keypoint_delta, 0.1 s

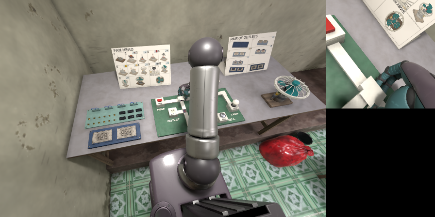R 148 739 586, 3 98 -18, -53 17 83, 29, tips 15 24 124, 24 72 125, 6 65 125, -10 43 56, -22 42 51. Base. Camera 1607, 0 84 55, 100 0 0

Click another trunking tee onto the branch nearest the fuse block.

R500505498493504513508498489t502516496i500492498m500492497r500500500l500500501 B500500500
